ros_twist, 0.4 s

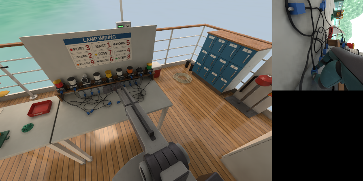R 876 83 46, 78 1 -63, -3 100 -1, 0, tips 17 39 120, 16 63 122, 7 33 70, -8 29 64, -17 31 56. Base. Camera 26 135 836, 64 -31 -71, -44 -90 0

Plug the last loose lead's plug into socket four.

twist: {linear: {x: 0.017, y: -0.002, z: 0.001}, angular: {x: 0.00, y: 0.00, z: -0.01}}
gripper: {position: 0.000}
thumb: {thumb_x: 0.000, thumb_y: 0.000, thumb_z: 0.000}
index: {index_x: 0.000, index_y: 0.000, index_z: 0.000}
middle: {middle_x: 0.000, middle_y: 0.000, middle_z: 0.000}
ring: {ring_x: 0.000, ring_y: 0.000, ring_z: 0.000}
little: {little_x: 0.000, little_y: 0.000, little_z: 0.000}
cmd_vel: {linear: {x: 0.000, y: 0.000}, angular: {z: 0.000}}
